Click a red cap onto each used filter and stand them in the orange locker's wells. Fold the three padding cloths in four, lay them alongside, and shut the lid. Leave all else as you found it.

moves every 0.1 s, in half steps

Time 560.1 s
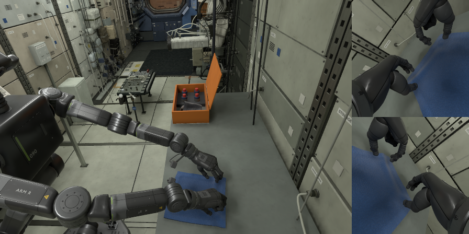C533 R527688370533595498586471543042t515518624i525574626m507575625r490541563l478539556e419631338 L530688407532595498420529552044t515483624i524425626m506423625r490459562l479461558e424638451

Rt500497500r500500502l501500502 L496500500m500497500r500500502
Rr500500502 Lr500500502
Rl500500502 Lm500501500r500500502
Rr500499501l500500502 Lr500500502
Rr500499501
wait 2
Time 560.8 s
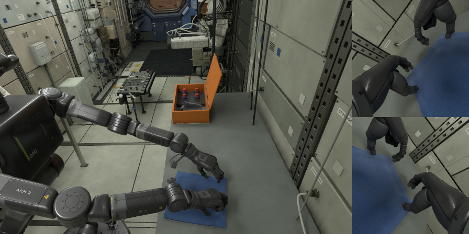C533 R527688370533595498586471543050t515514624i524579625m507579625r490540566l478539560e419631338 L530688407532595498419529552051t515486625i524420625m506421625r490459566l478461559e424638451

hold
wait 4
R494490500500502502500 L496492502
R492480499500504502500 L494484504
R490466495502506504500e504474468 L492472507500498502500
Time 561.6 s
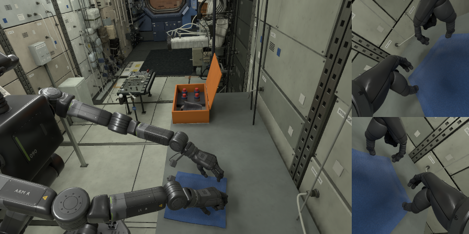C533 R527686370532595498587472542050t515514624i524579625m507579625r490540566l478539560e419630336 L529686407532595498419529552051t515486625i524420625m506421625r490459566l478461559e424638453

R485458493502506504500 L488466507500498504500
R479450493502508506500 L486458507498498506500
R472452494503508508500 L483458509498496506500
R464458494505514512500 L477458512499496508500
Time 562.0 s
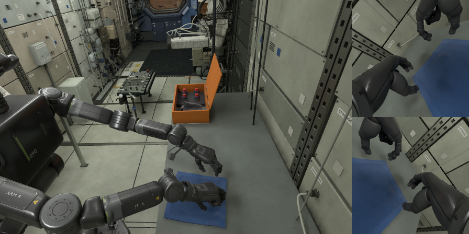C533 R523677368527596498590475536050t515514624i524579625m507579625r490540566l478539560e419625327 L527678409529596498417526550051t515486625i524420625m506421625r490459566l478461559e424638458

R460466497505518514500 L471462512501496512500e504490532
R454472499505522516500 L467466514501496516500
R450476499505524518500 L465470514501494520500
R446476498505524518500 L461472515499494520500
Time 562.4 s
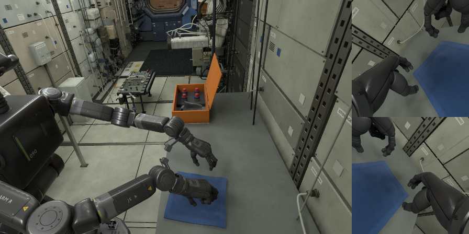C533 R514671368517599498596484521050t515514624i524579625m507579625r490540566l478539560e417622319 L520672412518598500413516547051t515486625i524420625m506421625r490459566l478461559e424637464

R446476498503522518500e496476476 L461474515499494518500
R448478500503520516500 L461478515499496518500
R454482499503518514500 L467480512501496516500
R464486500503514512500 L475484510501498512500
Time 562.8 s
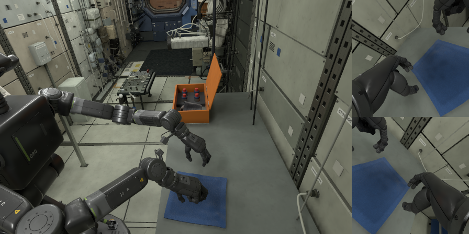C533 R504667367507600499599493508050t515514624i524579625m507579625r490540566l478539560e416619314 L513667414507600500411506544051t515486625i524420625m506421625r490459566l478461559e424636468

R474488498503512510500 L480488507501498508500
R484494501
L494498500
L496500500500500502500
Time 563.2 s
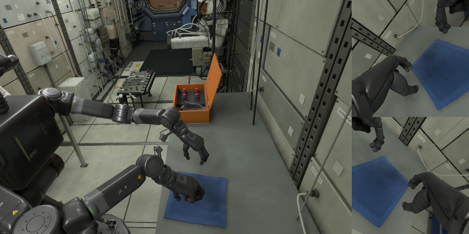C533 R501666367504600500600496504050t515514624i524579625m507579625r490540566l478539560e416617313 L511666415504600500410504544051t515486625i524420625m506421625r490459566l478461559e424636469

R498502500
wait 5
L500502500
hold
hold
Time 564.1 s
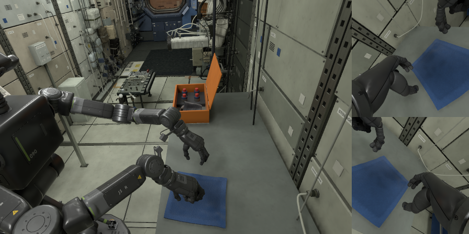C533 R501666367503600500600497504050t515514624i524579625m507579625r490540566l478539560e416618313 L511666415504600500410503544051t515486625i524420625m506421625r490459566l478461559e424636469

R498502502
hold
hold
R500514500 L500514500
R502530500 L502530498
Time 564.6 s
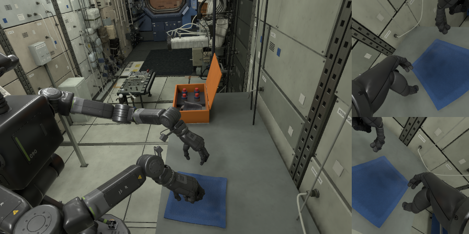C533 R501666367503600500600497504050t515514624i524579625m507579625r490540566l478539560e416618313 L511666415504600500410503544051t515486625i524420625m506421625r490459566l478461559e424636469

R504548502500498500500 L504550496498502500500
R506558502 L506560496
R506566502 L506566498498502500500
R508566501500498500500 L506564496500502500500
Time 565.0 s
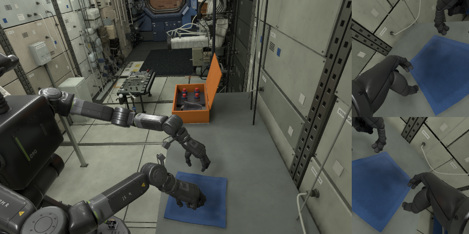C533 R503677368503600500600497505050t515514624i524579625m507579625r490540566l478539560e416623316 L513677414503600499411503545051t515486625i524420625m506421625r490459566l478461559e423639466

R506566504e502522522 L506566496500504500500
R506564502 L506564496
R504554502 L504554498
R500542500 L502540500
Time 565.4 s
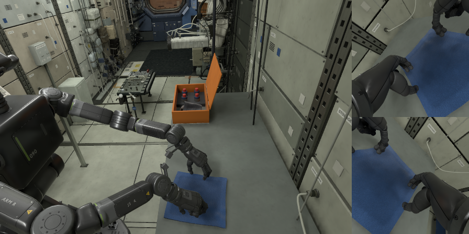C533 R504690368503600500600497505050t515514624i524579625m507579625r490540566l478539560e416628320 L514689413503600499411503546051t515486625i524420625m506421625r490459566l478461559e422641462

R498522500 L500524500
R498508502
hold
hold
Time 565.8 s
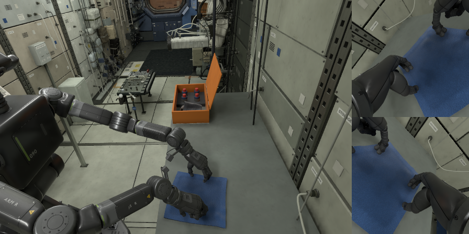C533 R505692368503600500600497505050t515514624i524579625m507579625r490540566l478539560e416630321 L515692413503600499411503546051t515486625i524420625m506421625r490459566l478461559e422642460

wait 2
R498504498 L496502502
R498506498500498500500 L496504502498502502500
R498508498 L496508500
R498508500 L498508498
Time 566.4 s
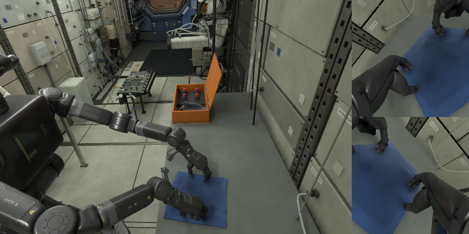C533 R505693368503600500600497506050t515514624i524579625m507579625r490540566l478539560e415630321 L514693413502600498412503547051t515486625i524420625m506421625r490459566l478461559e422642460

R498510500 L498510500
R498512500 L498512502
R498512500 L496512500
R498512500 L496512500
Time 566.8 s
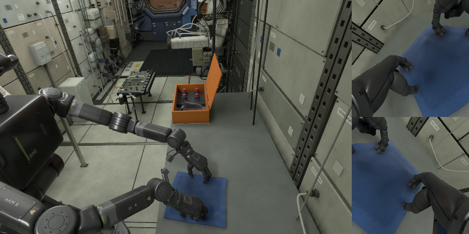C533 R505695368503600500600497506050t515514624i524579625m507579625r490540566l478539560e415631321 L514695413502600498412503547050t515486625i524420625m506421625r490459566l478461559e422642460

R498500500 L498500500
hold
hold
R498502500
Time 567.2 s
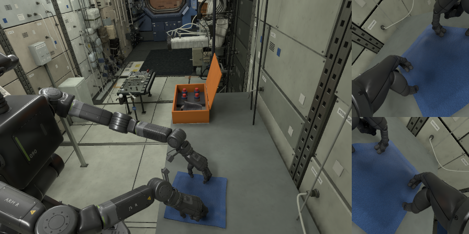C533 R505695368503600500600497506050t515514624i524579625m507579625r490540566l478539560e415631321 L514694413502600498412502547051t515486625i524420625m506421625r490459566l478461559e422642459

Lt501499499
hold
L498502500
R498504500 L498504500
R498506500 L498506500
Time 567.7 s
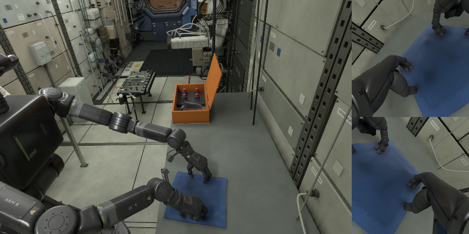C533 R505695368503600500600497506050t515515624i524579625m507579625r490540566l478539560e415631321 L514695413502600498412503547050t515485624i524420625m506421625r490459566l478461559e422642460

R498508500 L498508500
L498510500t500500501i500501500
Rt500499500
hold
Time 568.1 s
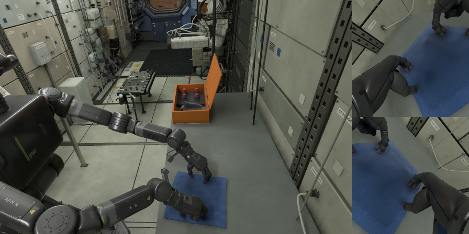C533 R504695368503600500600497506050t515515624i524579625m507579625r490540566l478539560e415631322 L514695413502600498412503547050t515486624i524421625m506421625r490459566l478461559e422642459

hold
Rt500505500i500495500m500496500 Lt500495500i500505500m500505500
R498508500
Ri500495500m500496500 Li500505500m500505500
Rt500504500i500495500m500496500 Lt500495500i500505500m500505500
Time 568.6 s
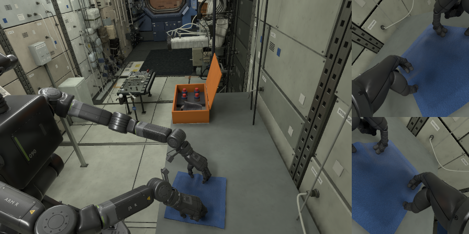C533 R504695368503600500600497506044t515517624i524575625m507576625r490540566l478539560e415631322 L514695413502600498412503547043t515484624i524425625m506426625r490459566l478461559e422642459

Rt500504500m500496500 Li500505500m500505500
Rt501504500i500496500m500496500 Lt500495500i500505500m500504500
R500510498t501505500i500496500m500496500 Lt500495500i500505500m500504500
Ri500496500m500496500 Lt500495500i500505500m500504500
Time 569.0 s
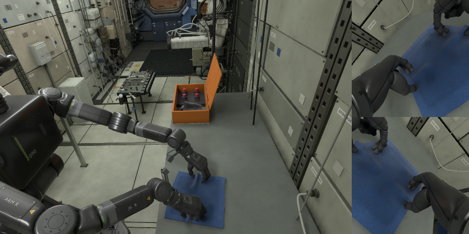C533 R504695368503600500600497506037t515518624i524570625m507571625r490540566l478539560e415631322 L514695413502600498412503547035t515481625i524431626m506431625r490459566l478461559e422642459

Rt500505500i500496500m500496500 Lt500494500i500506500m500504500
R498508500t500505500i500495500m500496500 L498508500t501494500i500506500m500504501
Rt500506500i500495500m500496500 Lt501494500i500506500m500504501
Rt501506500i500495500m500496500 L498510502t501494500i499506500m500505500
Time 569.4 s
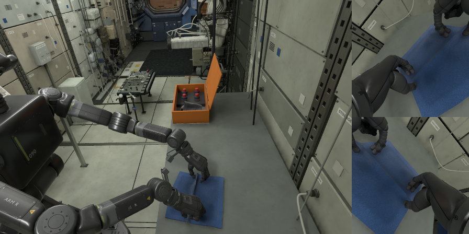C533 R504695368503600500600497506029t514521625i524565625m507566625r490540566l478539560e415631322 L514695413502600498412503547024t515476625i524437626m506436626r490459566l478461559e422642459

Rt501506500i500495500m500496500 Lt500494500i499506500m500506500
Rt501506500i500495500m500496501 Lt500494500i500507500m500506500
Rt501506500i500495500m500496501 Lt500493500i500507500m500505500
Rt501506500i499494500m500495500 Lt500493499i500508499m500506499
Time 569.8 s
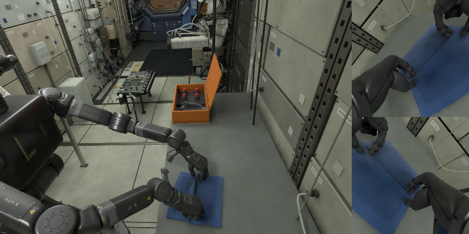C533 R504695368503600500600497506019t515527625i524559626m507561626r490540566l478539560e415631322 L514695413502600498412503547012t515470625i524444626m506443626r490459566l478461559e422642459

Rt500506500i499494500m500494500 Lt500493500i499508499m500506500
Rt500507500i500494500m500494500 Lt500493500i499508498m500505500
Rt500507499i500493499m500494499 Lt500498500m500506500
Rt500508499i500493499m500493499 Li499503499m500507499
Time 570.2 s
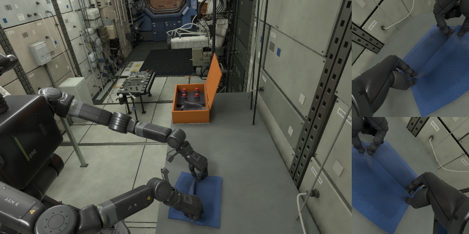C533 R504695368503600500600497506009t515531625i524553626m507556626r490540566l478539560e415631322 L514694413502600498412503547005t515467626i525449626m507447627r490459566l478461559e422642459

Rt500503499i499493498m499493499 Lt501491498i499504499m499503498
Rt500505499i499498499m499497499 Lt501486497i498506498m499504497r500500499l501499499
Rt501511497i498496498m499495497r500500499l501500499 L496510502t502482495i498508497m499506496r500500497l501500497
Rt501515496i498494498m499494496r500500497l501500497 Ll501500497
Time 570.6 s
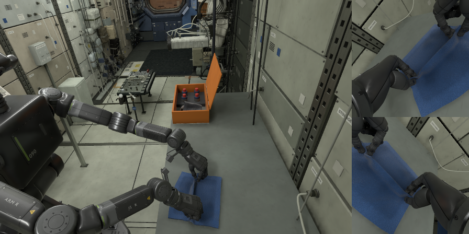C533 R505695368503600500600497506006t515532625i524551626m506554626r490540566l479539560e415631322 L514695413502600498412503547003t515466626i525449626m507448626r490459564l479461558e422642459

Rt501516496m500493497 Li497508497r500500497l501500497
Rt501517495i498492497m500493496r500500497l501500497 Lt501482494i496509497r500500497l501500497
Rt502524492i497489496m499490495r500500497l500500498 Lt502475491i495512495m498511494
Rt502526490i496488495m498488494l500500498 Lt503472489i496514494m498512493r500500497l500500498
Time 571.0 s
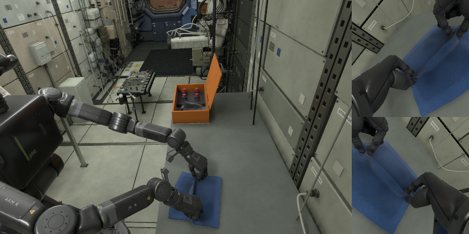C533 R504695368503600500600497506003t516533625i525550626m507553625r490540562l479539556e415631322 L514695413502600498412503547002t514466625i524449626m506448626r490460561l480461555e422642459

Rt502526490r500500497l500500498 Ll500500498
Rt502527490i495487495l500501498 Lr500499497l500499498
Rr500501497l500501498
Rl500501498 Lm500512494l500499499
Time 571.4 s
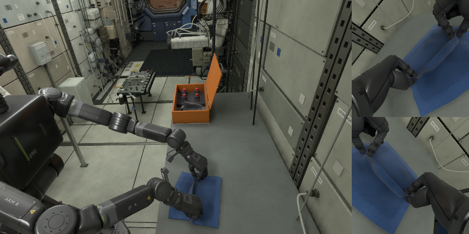C533 R505695369503600500600497507003t514533625i523550625m504552625r490540559l479540553e415631322 L514695413502600498412503547001t514465625i527451625m505448626r491459557l479460552e422642459

R498508494r500501498l500501498 Lr499499499l500499499
Rr500501498
Rl500501499 Lr499499499l500499499
Rr499501499 Lr500499499
Rr499502499
Lr500499499
hold
R498504494 L498504504
R498496494 L498494504502500500500
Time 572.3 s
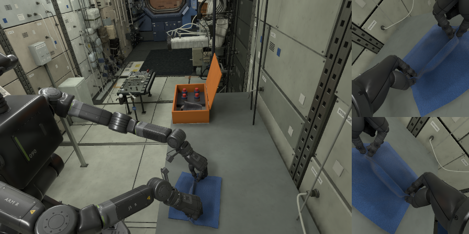C533 R504695369503600500600497507003t514533625i523550625m504552625r490543556l478542551e415631322 L514694413502600498412503547001t514465625i527451625m505448626r490457556l478459551e422642459

R497482492 L496482504
R498466494 L496464502504498498500
R498450494 L494450502
R494442496 L490440505502498500500
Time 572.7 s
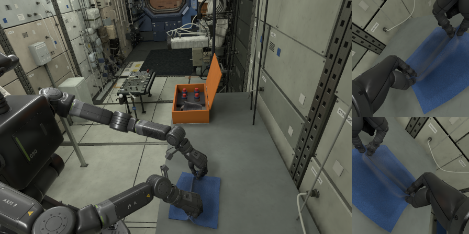C533 R504689368503600500600497506003t514533625i523550625m504552625r490543556l478542551e415629319 L514688413503600500411503546000t514465625i527451625m504449626r490457556l478459551e422642462

R492440495498498502500 L486438505502498502500
R490440497498496502500 L482436505502496502500
R488440497500494502500 L478436506502494502500
R486438497500494502500e503462482 L476438506500492502500
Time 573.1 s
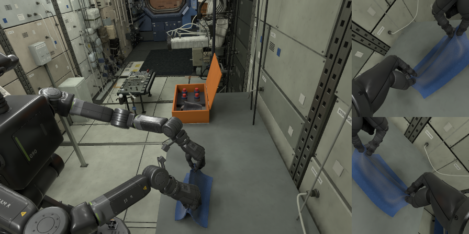C533 R503677368502600500600498509003t514533625i523550625m504552625r490543556l478542551e416624316 L511676413502600500410501544000t514465625i527451625m504449626r490457556l478459551e423640466

R480442497500494504500 L470442506500492502500
R472444498498494502500 L462446507500492502500
R462452499498494502500 L452456507500492502500
R452460499500492502500 L444466508500492502500
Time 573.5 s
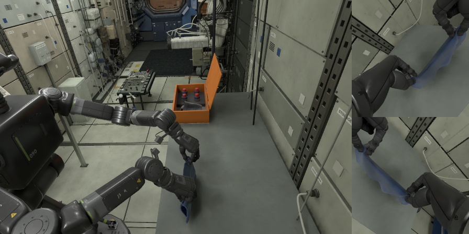C533 R498666368501600500599499513003t514533625i523550625m504552625r490543556l478542551e415618311 L504666413501600500408501540000t514465625i527451625m504449626r490457556l478459551e422640471

R446470500500492502500 L440476508500492502500
R442478500500492500500 L436480506502492502500
R440484500498494500500 L436484508502492500500e488508531
R438488500498494500500 L434488507500494500500
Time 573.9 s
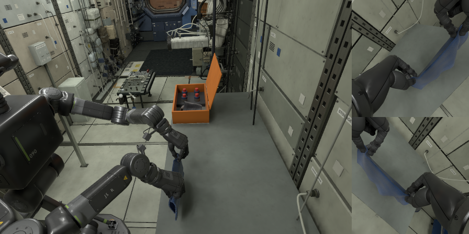C533 R487661369501600500598499518003t515533625i523550625m504552625r490543556l478542551e411617304 L492661414501600500406501535000t514465625i527451625m504449626r490457556l478459551e419643477

R438494502 L432494509500494502500
R436500502e482494471 L432498509
R436504502 L432502507
R438504500 L434506507
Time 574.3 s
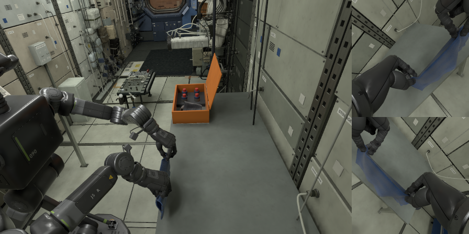C533 R475661370501600500598499520003t515533625i523550625m504552625r490543556l478542551e407616298 L479661415500600500405500532000t514465625i527451625m504449626r490457556l478459551e415646482

R438506500 L434506507
R438510502 L434508509
R440516502 L436514508
R442526502 L438526506
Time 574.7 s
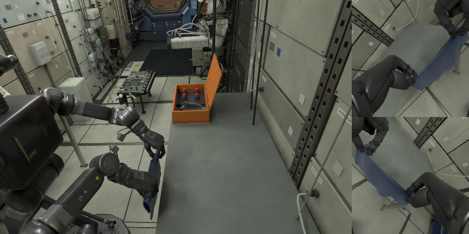C533 R463662370501600500598499520003t515533625i523550625m504552625r490543556l478542551e404618294 L467662416500600500405500532000t514465625i527451625m504449626r490457556l478459551e411650486

R450534501 L446534506
R460540501e487512489 L456540505
R472538500 L468540506
R480532499 L478534506
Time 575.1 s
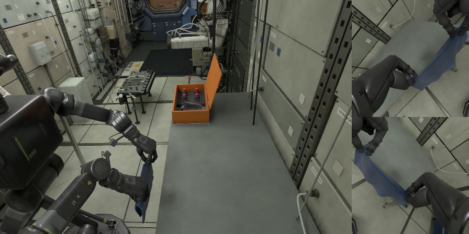C533 R455669371501600500598499520003t515533625i523550625m504552625r490543556l478542551e401621292 L458669417500600500405500532000t514465625i527451625m504449626r490457556l478459551e405655490

R486524499 L486524503
L492512503
R498504498500500500500
hold
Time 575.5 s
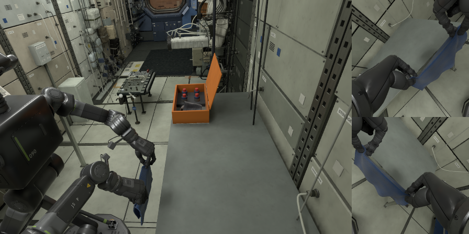C533 R454672371500600500598500520003t515533625i523550625m504552625r490543556l478542551e400623292 L456672417500600500405500532000t514465625i527451625m504449626r490457556l478459551e403656491

hold
hold
hold
hold
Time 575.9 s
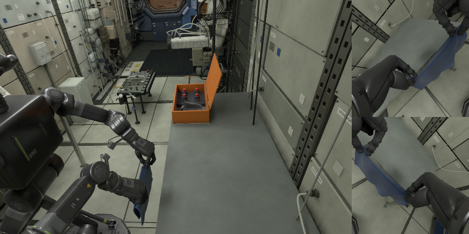C533 R454672371500600500598500520003t515533625i523550625m504552625r490543556l478542551e400623291 L456672417500600500405500532000t514465625i527451625m504449626r490457556l478459551e403656491

hold
R500508498 L500506502
R500516498 L500514502
R502526498 L502526504
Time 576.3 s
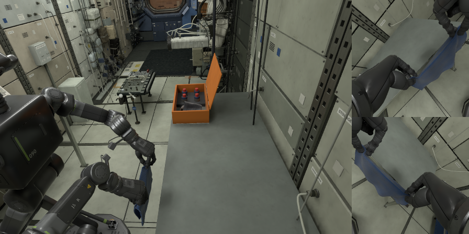C533 R454673371500600500598500520003t515533625i523550625m504552625r490543556l478542551e400623292 L457673417500600500405500532000t514465625i527451625m504449626r490457556l478459551e403657491

R502532498 L504532504
R506536498 L508538503500502498500
R512540497498500500500 L512540503
R522536498498500502500 L520536503500500502500
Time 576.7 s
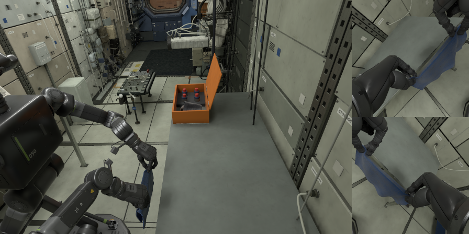C533 R455680371500600500598500520003t515533625i523550625m504552625r490543556l478542551e400627292 L458680417500600500406500533000t514465625i527451625m504449626r490457556l478459551e400659491

R530530496498500504500 L530530502
R538522495500500506500 L538522501500500506500
R542516495501500508500e517492515 L542514501501500508500e525484486
R544510495501502508500e519488517 L544508501501498508500
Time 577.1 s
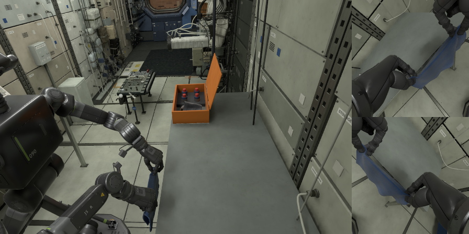C533 R462684370496600500598504521003t515533625i523549625m504552625r490543556l478542551e402628295 L465684416496600500406496533000t514465625i527451625m504449626r490457556l478459551e403658489

R544508495500502506500 L544508501502498506500
R544506493498500504500 L544506501502500506500
R544506493498500504500 L544504499500500504500
R544506495500500506500 L544504501500500506500
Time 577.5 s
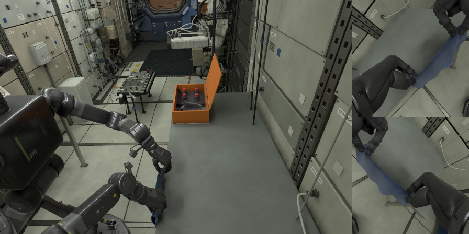C533 R470686370491600500598508520003t515533625i523549625m504551625r490543556l478542551e406627299 L473686416491600501406492533000t514465625i527451625m504449625r490457556l478459551e408655484

R544506495501502508500 L544504501500498506500
R546504495501502508500 L544504501500500506500
R546504495499500508500 L544504499501500508500
R546504495498500506500t503528489 L544504501503500508500
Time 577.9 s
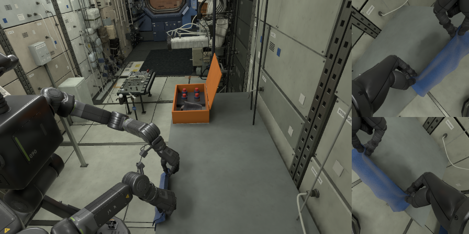C533 R479687369485599501597514520003t515532625i523549625m504551625r490543556l478542551e410626305 L482687415486599501406487532000t514465625i527451625m504449625r490457556l478459551e412652479

R544504495500500506500 L544502499503500508500
R544504493500500506500 L544502499500500506500
R544504493500500506500 L544502499500500506500
R544504495498500506500e523490545 L544504501500500506500
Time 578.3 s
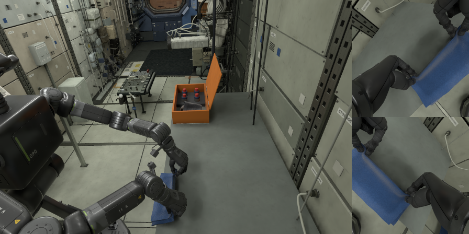C533 R487687369481598501596519520003t515532625i523549625m504551625r490543556l478542551e413626312 L490687415481598501407481532000t514465625i527451625m504449625r490457556l478459551e417648472

R544504495498500506500e523488549 L544504501500500506500
R546502495498500506500m501489494 L544504501500498506500
R544502495500502506500 L544502499502498506500
R540502495500502506500 L540502501502500506500
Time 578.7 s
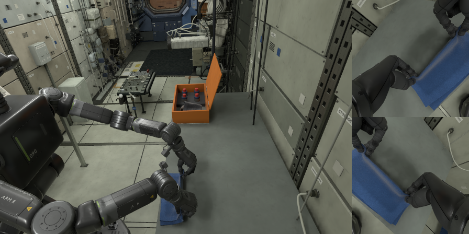C533 R496688368476597501595523520003t514532625i523549625m502550625r490543556l478542551e418625322 L499688414476597501408477532000t514465625i527451625m504449625r490457556l478459551e422642463

R536504494500500506500 L536500502500500504500
R528504494 L528500502500500504500
R520502495498500502500 L520500501
L510500503
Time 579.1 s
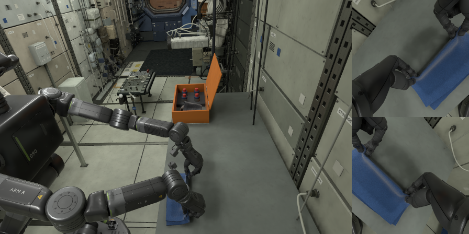C533 R502689368473596502594526520002t514532625i523549625m502550625r490543556l478542551e420624333 L505688414472596502409473532000t515465625i527451625m504449625r490457556l478459551e426635455

hold
L500500504
hold
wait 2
Rt503525491i498491497m503492496r500500501 Lt503476491i494509496m501508495r500500501l500500501
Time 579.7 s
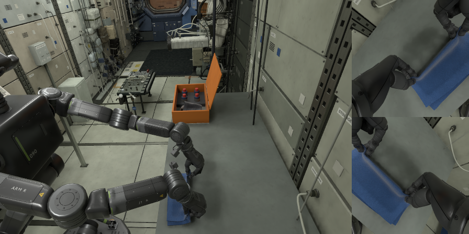C533 R503689368472596502594527520002t514532625i523549625m502550625r490543556l478542551e420624334 L506688414473596502409474532000t514465625i527451625m504449625r490457556l478459551e426634454

Rt502511496i501504500m504504499r500499502l500500502 Lt501492496i497497499m502496498r500501504l501501503
Rt501494498i501518501m503518500r500498505l501497505 Lt501509499i498483501m502482500r500502509l501502507
Rt500487499i501521500m502521500r500498508l501496506 Lt500517499i499479500m500479500r500501506l500502505
Rt500483500i499521499m501521500l501498506 Lt500520501i499479499m500481501
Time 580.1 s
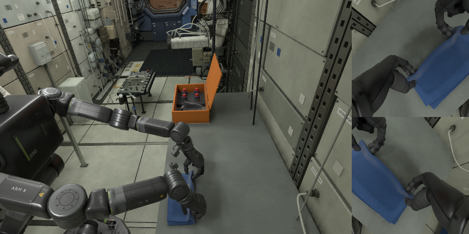C533 R503689367472596501594527520028t515525624i524567626m506569625r490541563l479538557e420624334 L506688414473596502409474532028t515474624i524432626m506431625r490459563l478461557e426634454

Rt500490500i500511499m501510500r500499505 Lt500511500i499489499m500491500r500500502l500500502
Rt500497500m500503500r500500502 Lt500503500i499497499m500498500
Rr500500501
Li500501500r500501501l500500501
Lr500501501
hold
Ll501500501
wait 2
